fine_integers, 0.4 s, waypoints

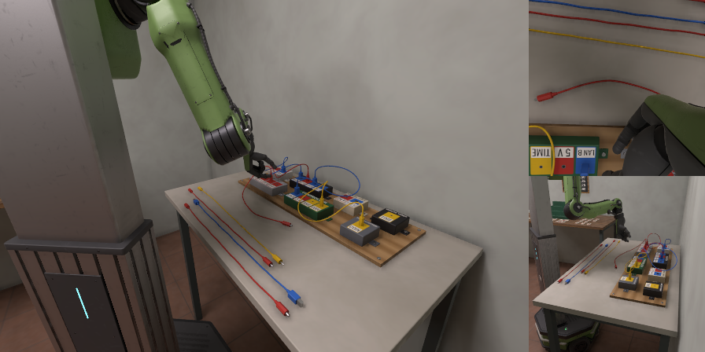R 314 -382 951, 21 -84 -50, 2 51 -86, 13, tips 15 27 124, 15 66 125, 7 44 74, -10 40 66. Base. Camera -539 -450 1258, 93 10 -36, 10 -99 -2
31441,-38180,95142,-1290,25622,-14629,1278,1522,2724,12413,1485,6621,12523,655,4383,7439,-1006,4008,6618,0,0,0

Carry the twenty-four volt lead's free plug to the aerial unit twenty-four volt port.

25040,-40973,91736,-8821,27948,-15475,1261,1528,2688,12431,1507,6660,12533,567,4377,7471,-1005,4021,6592,-1,0,-2
